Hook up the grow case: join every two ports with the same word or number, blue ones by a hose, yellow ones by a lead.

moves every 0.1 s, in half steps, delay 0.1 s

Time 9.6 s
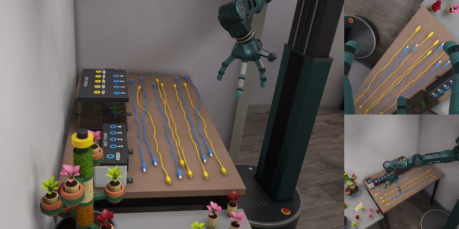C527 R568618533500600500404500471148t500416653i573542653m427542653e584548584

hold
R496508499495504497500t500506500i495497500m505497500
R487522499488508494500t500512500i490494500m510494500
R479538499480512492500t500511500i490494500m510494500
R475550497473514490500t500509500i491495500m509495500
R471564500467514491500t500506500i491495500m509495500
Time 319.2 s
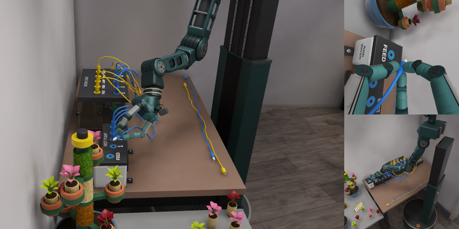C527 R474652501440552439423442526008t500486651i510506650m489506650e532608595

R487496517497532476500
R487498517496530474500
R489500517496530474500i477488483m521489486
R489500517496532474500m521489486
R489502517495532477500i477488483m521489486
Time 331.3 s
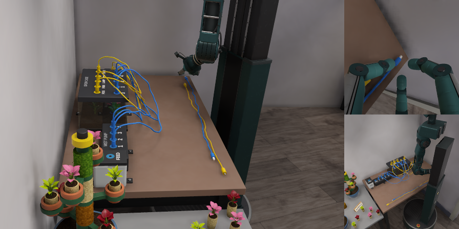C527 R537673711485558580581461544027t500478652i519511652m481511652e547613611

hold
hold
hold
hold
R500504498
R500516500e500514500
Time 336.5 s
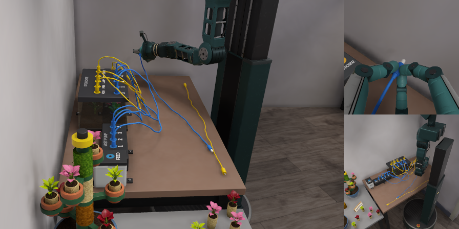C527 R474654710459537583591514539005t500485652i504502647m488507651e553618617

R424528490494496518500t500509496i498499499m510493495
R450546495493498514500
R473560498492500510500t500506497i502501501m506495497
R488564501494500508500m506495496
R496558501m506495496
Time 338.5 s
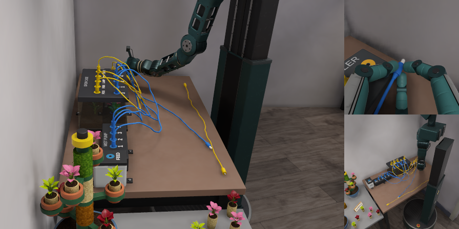C527 R456675709453537580588529538011t500485652i510506650m487508652e535616635

R489510498
R492506500502500500500m503497498
hold
Ri498499499m502498498
Rt500501499m502499499
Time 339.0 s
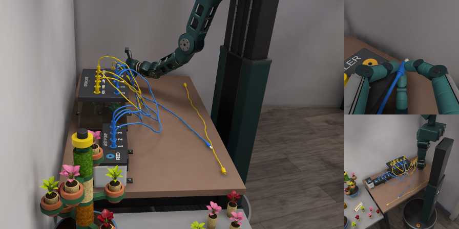C527 R455676708454536581588529538012t500486652i513507651m487507652e533616636

Ri497498499
hold
hold
R502498500t500508497i486492493m512493494
R506492501t500518490i475486482m523487484
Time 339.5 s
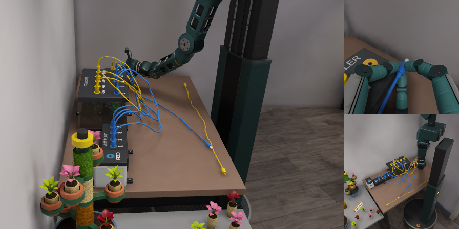C527 R455676708454536581588529538012t500486651i512507651m487507652e533615636

R515480501t500525484i468482472m532482474
R521466501498498500500t500518489i475486481m525486482
R526454498496496501500t500516491i478488484m522488485
R532446495497492503500m522488485
R534442488493488506500m522488485
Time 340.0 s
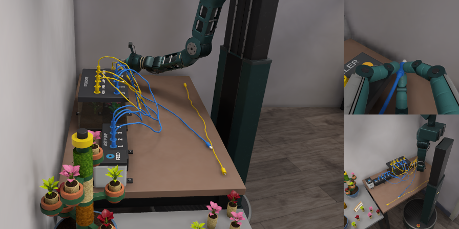C527 R459669708452537579587529539008t500487651i510506650m489507651e541618630

R535438484489482507500
R534436476485478507500
R535438472481472508500t500517490i476487482m524488484
R533442466479468507500t500520488i473485478m527486480
R533444464479468507500t500522486i471484475m530484477
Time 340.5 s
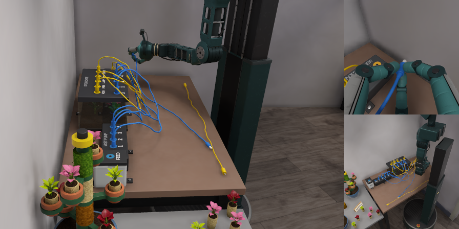C527 R468653702435543563576540551008t500487651i510506650m489507651e550619620

R528448459479468505500t500523485i470483473m531484475
R525448455477468505500m531484475
R524450450476468503500i470483473m531484475
R525450445476468501500m531484475
R523448439477468499500m531484475
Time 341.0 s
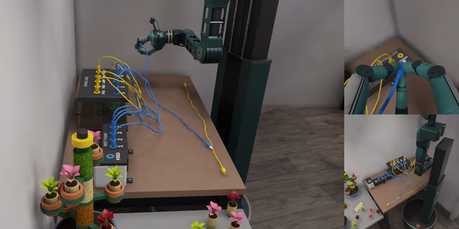C527 R475640689420550533559553560007t500488650i510506650m489507651e551618618

R520450434477468499500i469483473m531484476
R518452426477466497500i469483473m531484476
R517452420476468495500t501523486i469483473m531484476
R515454413475468491500t501523486i469483473m531485476
R513458405477468491500t501523486i469483473m532485476
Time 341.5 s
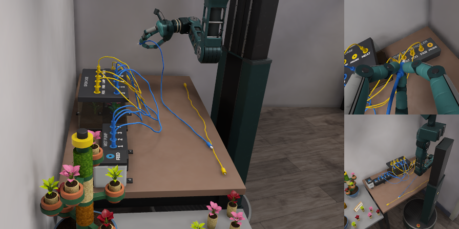C527 R481628670418557500545564563007t500488650i509505650m489507651e550618618

R512462399479470488500t501523486i469483473m532485476
R509466395480472486500t500524484i471483475m532482473
R507470392482472486500
R505474392484474485500
R502480391484476483500
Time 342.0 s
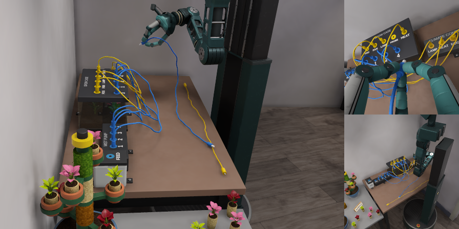C527 R484619642430565470537569562007t500488650i509505650m489507651e552618614

R500484391486478483500
R498488390490480482500
R496492390492482481500
R494498391492482481500
R492502389494484481500
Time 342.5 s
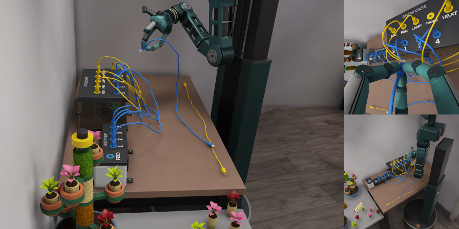C527 R485616616447571454538569562007t500488650i509505650m489507651e560617609

R490506390496484482500
R488508390498486482500
R484512391500488482500
R481516389500488482500
R479522390502488481500
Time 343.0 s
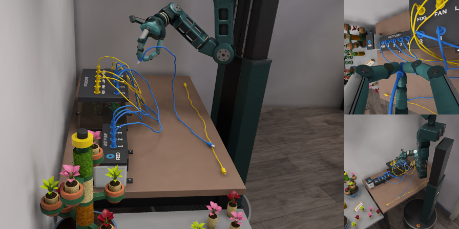C527 R483618584469578446541562567007t500488650i509505650m489507651e566617618

R477526390502490483500
R476528393504492483500
R476532393506492482500
R476536393508492482500
R474542395509492484500
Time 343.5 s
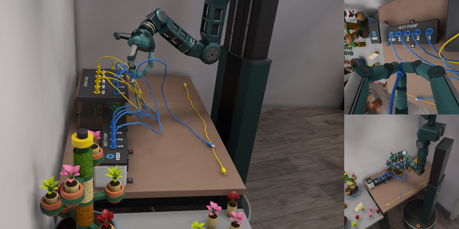C527 R480625559487584447545553572007t500488650i509505650m489507651e549619621

R473548397511492483500
R472552402513494485500
R472556404513494485500
R471562408515494484500
R470568412517494484500
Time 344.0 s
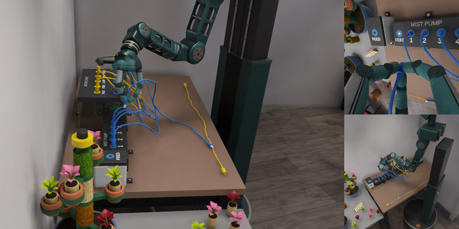C527 R474639530505590457546536581007t500488650i509505650m489507651e531615608

R471576416517496486500
R474578430516498488500
R479576445514498491500
R484568465511498495500
R489558478508498498500
